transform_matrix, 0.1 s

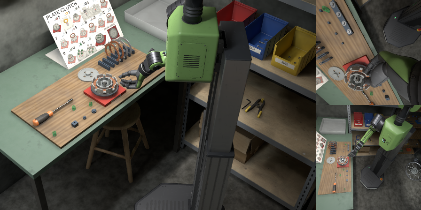R 321 -303 974, 94 -20 -29, -28 5 -96, 12, tips 15 33 124, 23 60 125, 7 60 125, -10 40 66. Base. Camera 166 1281 2317, -1 -73 -69, -100 -2 4
matrix: -0.204 -0.283 0.937 0.321 -0.979 0.050 -0.198 -0.303 0.009 -0.958 -0.288 0.974; gripper: 0.012; thumb: 0.015 0.033 0.124; index: 0.023 0.060 0.125; middle: 0.007 0.060 0.125; ring: -0.010 0.040 0.066
base: 0.000 0.000 0.000

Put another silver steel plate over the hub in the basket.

matrix: -0.279 -0.251 0.927 0.322 -0.959 0.113 -0.259 -0.327 -0.040 -0.961 -0.272 0.979; gripper: 0.013; index: 0.023 0.061 0.125; middle: 0.007 0.061 0.125
